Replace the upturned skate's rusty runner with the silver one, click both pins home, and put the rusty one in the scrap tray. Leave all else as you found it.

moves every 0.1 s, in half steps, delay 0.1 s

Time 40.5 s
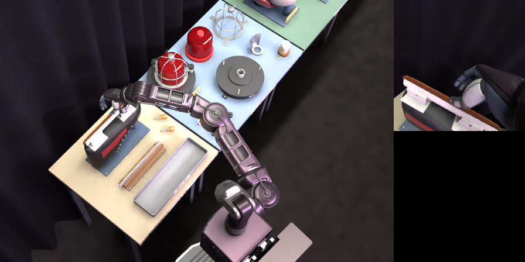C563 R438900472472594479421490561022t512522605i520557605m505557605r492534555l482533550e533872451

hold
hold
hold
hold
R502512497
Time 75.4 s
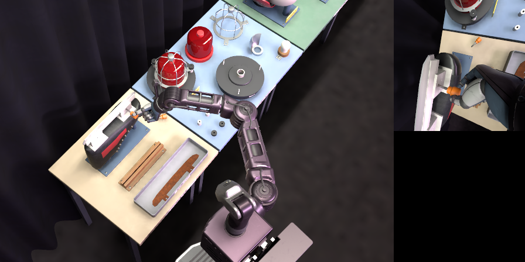C563 R462919478409533475524591534008t514524604i513552605m505538553r491536547l482535542e561890463

hold
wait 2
R494498501
R491498503
R487498506t502526490
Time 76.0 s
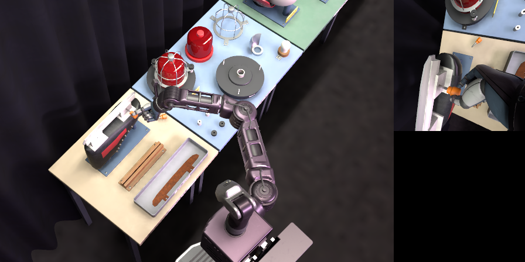C563 R461919478409533475524591534008t514524604i513552605m505538553r491536547l482535542e560890463

R488498507
R490498505500500500500
R491498503
R494498501
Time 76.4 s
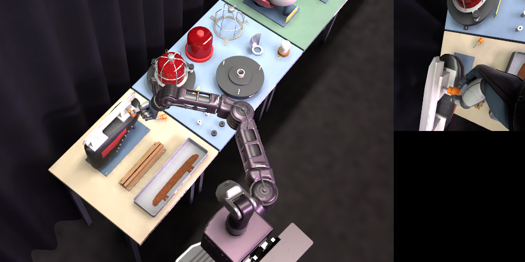C563 R460919479409534475524591534008t513525604i513552605m505538553r491536547l482535542e557890463

hold
hold
hold
Rt501513496i502487496
Rt501500500i500499500
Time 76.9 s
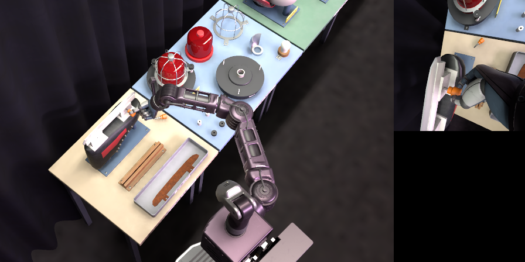C563 R459919480409534475524591534008t513525604i513553605m505538553r491536547l482535542e557890463

Rt500498500i500502500
Rt500496500i500503500
Rt500493500i500507500m500500502r500500501l500500501
Ri500507500m500497504r500498505l501497503
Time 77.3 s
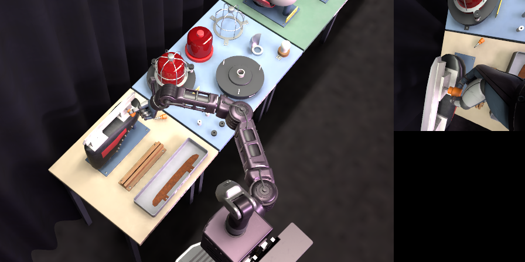C563 R459919480409534475524591534012t513522605i513556606m505538553r491536547l482535542e557890463

Rt500497500i500504500m500498506r500499504l500499504
Rm500499506r500498504l501498503
Rm500501505r500499504l500500504
Rr500500504
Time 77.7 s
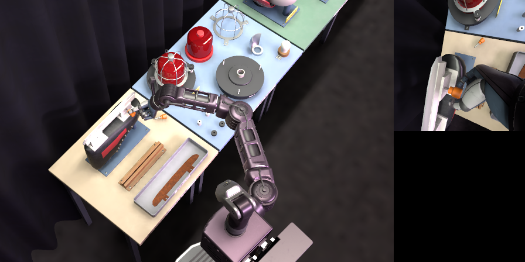C563 R459919480409533475524591534019t513517605i513562606m505535559r491534551l482533546e557890463

R508500491502504501500
R520500480503512502500l501500501
R527492470504518505500m500500501r500500501
R523478465505522508500
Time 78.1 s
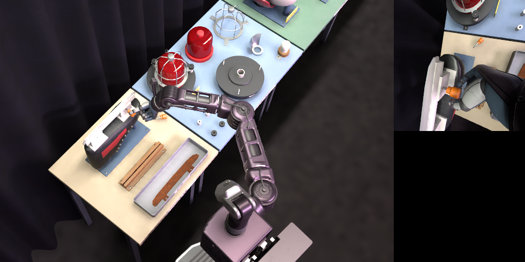C563 R460919479408533478525591534019t513517605i513562606m505536561r491534555l482533549e559889463

R507472474505520508500
R488474490504516505500
R476482504
R474488512
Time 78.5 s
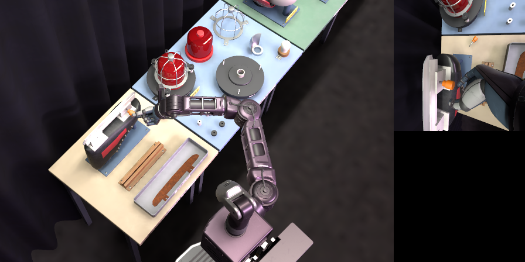C563 R462915475405529492525591533019t513517605i513562606m505536562r491534555l482533550e563887464

R477492514
R474492519
R472496518i502496500
hold
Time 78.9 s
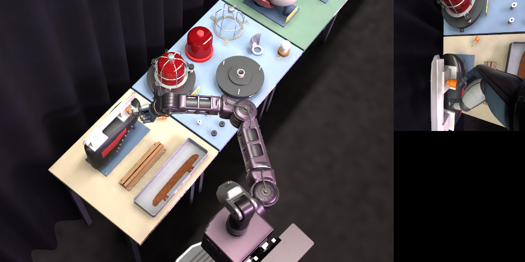C563 R459913477405530493526591533021t513517605i511565606m505536562r491534555l482533550e559887463

Ri503494499
Ri503492499
Ri503491499
R490498505t500498500i503493500
R504498493i504492500
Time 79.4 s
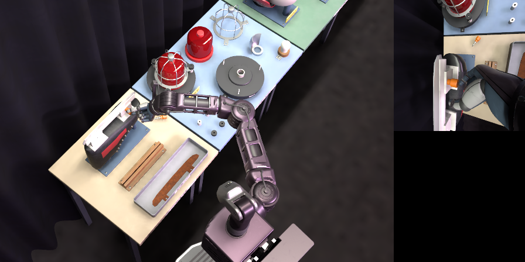C563 R458913477405531493527591532022t513517605i511566605m505536562r491534555l482533550e557886463

R524500482505498503500t500498500
R547514483512492500500i503493499
R563530491519484496500i499502500
R565540506523476494500i498505500
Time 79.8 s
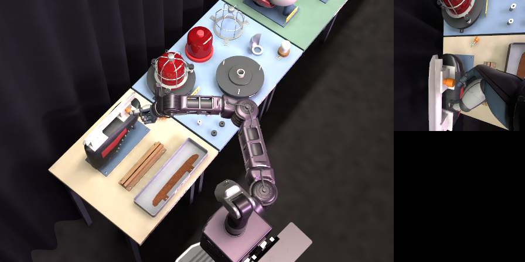C563 R460913476405530493526590534020t513515605i515559605m505536562r491534555l482533550e563887464

R560548515527474491500e560510503
R553552522530472491500i499503500
R549552524530472491500
R541550529528472490500
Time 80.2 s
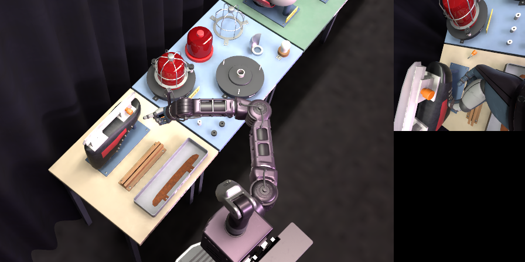C563 R474923478409537483522580555022t513515605i513563605m505536562r491534555l482533550e575889464

R536550533528472490500
R531550537530472491500
R527550536530474491500
R520548539530474491500
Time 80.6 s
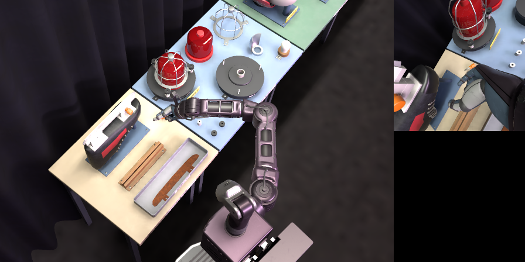C563 R482934484416548474515566573023t513515605i513564605m505536562r491534555l482533550e581893464

R519550541530474491500
R516550541530472491500
R517550540530472491500
R517548540530472491500
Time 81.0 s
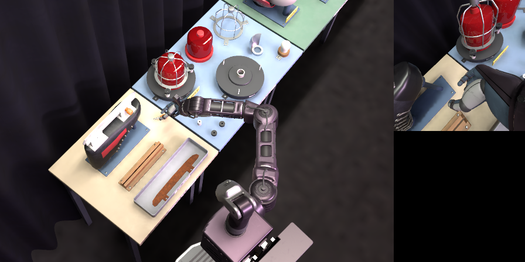C563 R486944493425558470504550587023t513515605i513564605m505536562r491534555l482533550e582896464

R519548541530474491500
R517548540530474491500
R517550540530474491500
R515548540530474491500
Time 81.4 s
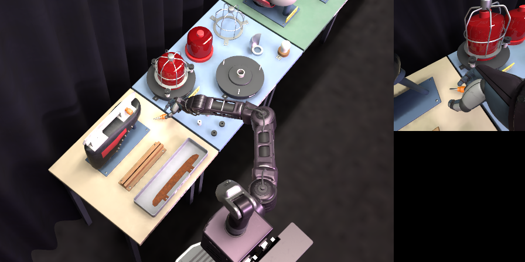C563 R490955501435569469489531594023t513515605i513564605m505536562r491534555l482533550e580900463

R517548540530474491500
R514540533524478492500
R513530525518482495500
R505516510511490498500
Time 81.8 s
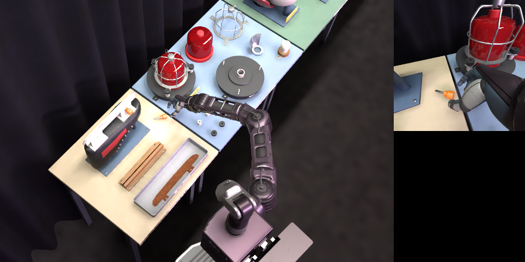C563 R494965509444578472474515595023t513515605i513564605m505536562r491534555l482533550e577904463

hold
hold
R501498498
R501498498
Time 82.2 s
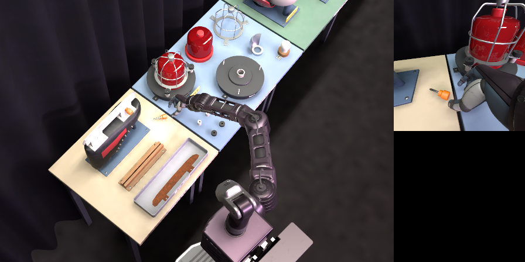C563 R494967511446580474470511595023t513515605i513564605m505536562r491534555l482533550e576906462

hold
hold
R484506492501500498500
R468516487
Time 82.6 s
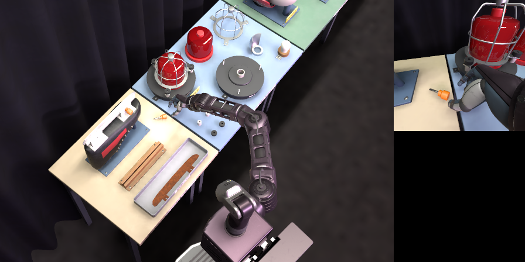C563 R494967511446580474470511595023t513515605i513564605m505536562r491534555l482533550e576906462

R465526485
R473530487
R484530492
R492526495
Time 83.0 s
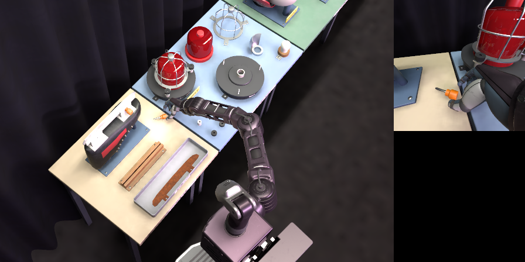C563 R488973509447581474470511595023t513515605i513564605m505536562r491534555l482533550e570909462

R498516496
hold
hold
hold
Rt500506500i500496500
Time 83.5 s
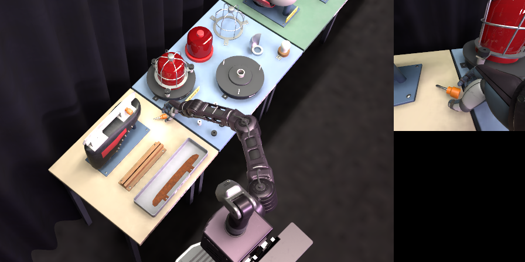C563 R488976509447581474470511595023t513515605i513564605m505536562r491534555l482533550e568911461

hold
Ri500496500
Rt500504500i500496500
Rt500504500i500496500
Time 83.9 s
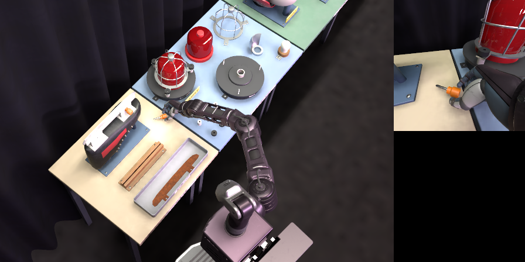C563 R488976509447581474470511595015t513520605i513560605m505536562r491534555l482533550e568911461

Rt500504500i500496500
Rt500504500i500496500
Rt500504500i500496500
Rt500501500i500499500
Rt501510497i501491497m500500499r500500499
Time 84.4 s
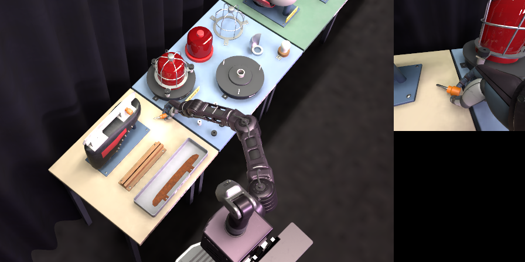C563 R488976509447581474470511595009t513524605i513556605m505536562r491534555l482533550e568911461

Rt502519493i503482494m500500497r500500497l500500498
Rt503525490i504477491
Rt502523490m500500497l501500498
Rt503523491i501476490m500500497r500500498l501500498
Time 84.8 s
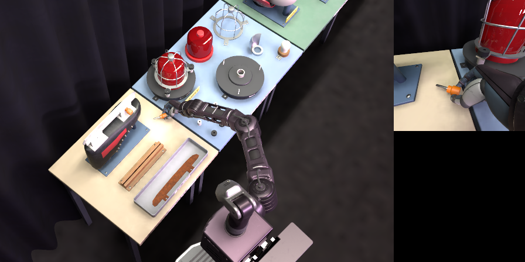C563 R488976509447581474470511595006t513527604i514555605m505536560r492534554l482533548e568911461

R499484497t506522491r500500498
R499462497t510521491i498476489m500500497r500500498l500500498
R497442486496504500500i504477490r500500498l500500498
R494432465486512503500e529448514
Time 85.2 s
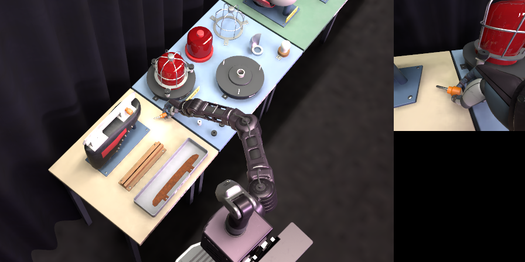C563 R488973509447581474470511595006t513527604i513554605m505536557r492534551l483533546e569910461

R488432445476518504500t501523490m500500498r500500498l500501498
R487438432471522505500t502523490i496476489r500501498
R484442428468524506500t506523491i494476489m500501498
R483444423468524506500t511522491r500501499l500501499
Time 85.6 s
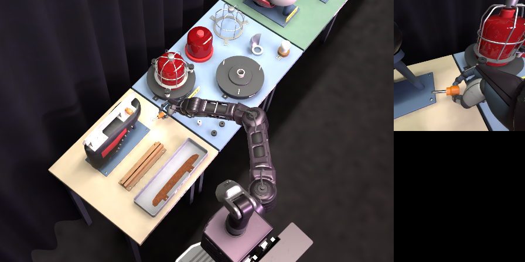C563 R486960500442576470479523595004t509528603i522553605m505536554r492534549l482534544e574901463

R482446424468524506500i500477490m500501499r500501499
R480446423465524506500
R478446424465524506500t502524490i503478491r500501499
R475448424466524504500
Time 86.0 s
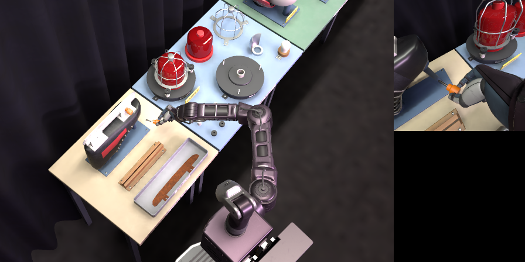C563 R482949485434566464494543590006t519527604i513554605m505538553r492535547l482535543e577897464

R469450423466524504500
R463450424467524507500t499523490i499475489
R458454425467524507500e468484501
R453456425468524506500
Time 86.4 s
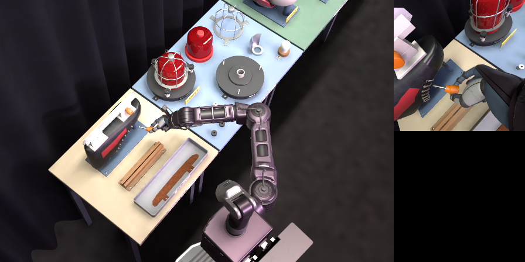C563 R477940473426556463505560580006t515527604i520555606m505538553r492536547l482535543e574894464

R447458423466524504500t503523490i504477491
R443458426468524506500
R440458426468524506500
R440460426468524506500i497475488
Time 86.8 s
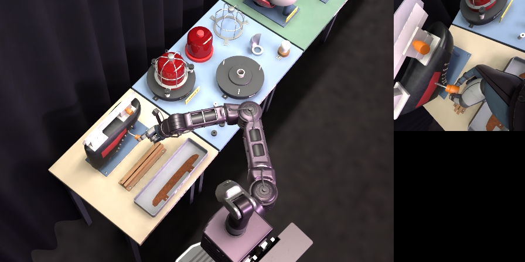C563 R465930456417543465515578560006t516527604i520555606m505538553r492536547l482535543e565892464

R437460428468524506500
R433462433468524506500t507522491
R429470452472520506500i503477490
R429480481480516506500
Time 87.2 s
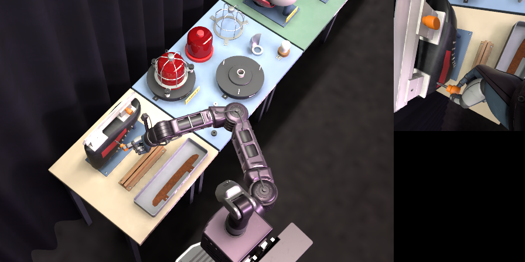C563 R454923444411534470520589541007t516527604i513554605m505538553r492536547l482535543e551891461

R440490504489510502500t499524490i504479491
R458494513494504501500t497523490
R478498512
R492500505t496523491i504478491
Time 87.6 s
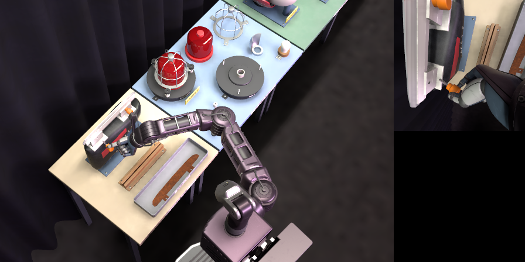C563 R441919442408528475521594527006t520527604i513554605m505538553r492536547l482535543e541891457

hold
hold
hold
hold
